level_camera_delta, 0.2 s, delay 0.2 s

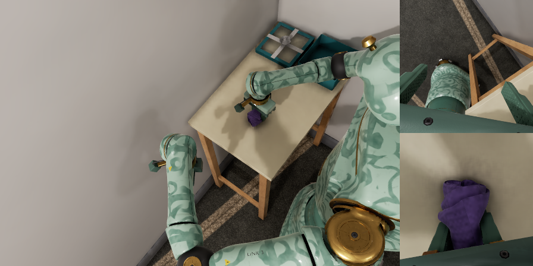R 58 1141 632, 0 100 -1, -69 1 73, 31. L -171 980 345, 0 100 0, 7 0 100, 110. Base. Camera 1161, -13 89 44, 99 15 0

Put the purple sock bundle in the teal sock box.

R500440501500500500499 L500500500 B500500500
